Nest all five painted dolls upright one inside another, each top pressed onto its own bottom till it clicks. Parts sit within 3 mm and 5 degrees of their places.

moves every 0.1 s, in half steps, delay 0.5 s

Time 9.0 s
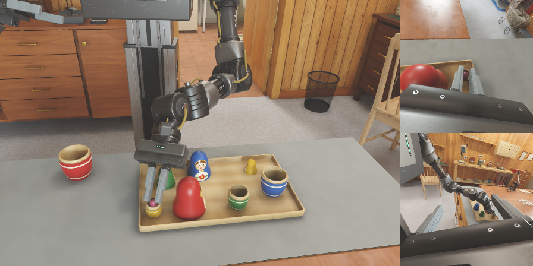C533 R408547456598517492499460408110e316577503 L476625372485564424402500520014e527597479

hold
L501484509500500500518
L506466521
L512444535500498500500
L519430548500496500500
L530426558498494499500e522514532
L541430563498492499500
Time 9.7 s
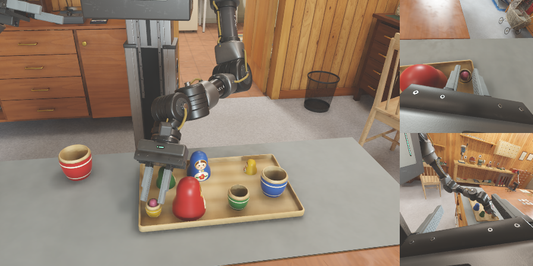C533 R408547456598517492499460408110e316577503 L476625372485564424402500520028e527597479

L556442568498490499500
L567454569498488499500
L577472568498488499500
L587488565497488501500
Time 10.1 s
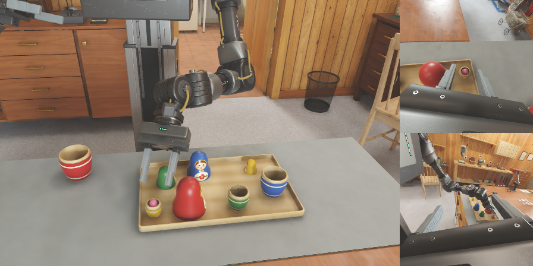C533 R408547456598517492499460408110e316577503 L478615379486563424402500519046e530598482

L592506560497488501500e523524589
L594518554498488499500e529518590
L594530548498488499500
L595538544498488499500
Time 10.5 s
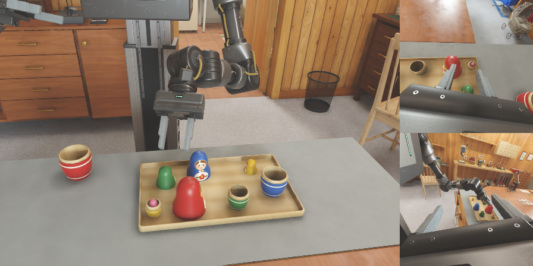C533 R408547456598517492499460408110e316577503 L491602395492562422401501511046e538602495

L593544539498490499500e559490581
L588548534498492499500e547488577
L575550527498494499500
L561544519498494499500
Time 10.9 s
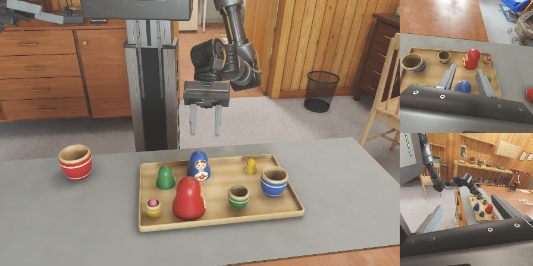C533 R408547456598517492499460408110e316577503 L507603406497561421400500504046e541606509

L543534511
L526524504
L512514502
hold
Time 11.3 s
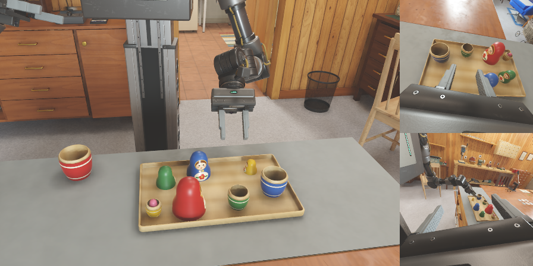C533 R408547456598517492499460408110e316577504 L528613415503559420400500496046e554603529

hold
hold
L499512491
L499524483
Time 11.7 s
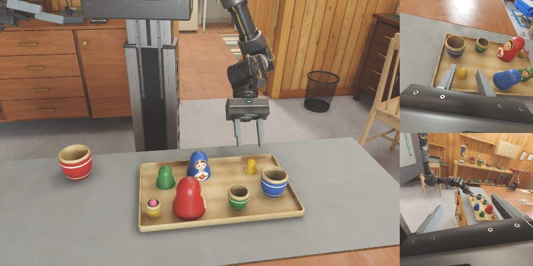C533 R408547456598517492499460408110e316577504 L536619417505559419400500495046e556602534

L500536479
L501538477
L500532481
L500522487
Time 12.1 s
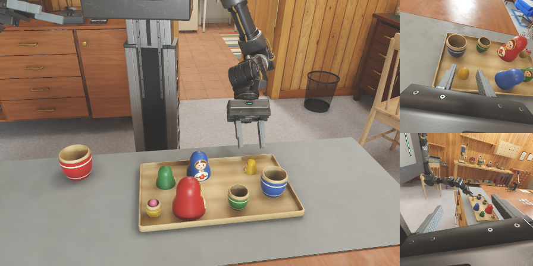C533 R408547456598517492499460408110e316577504 L536620417505559419400500494046e556602534

hold
L501502498
hold
L500500500500500500469
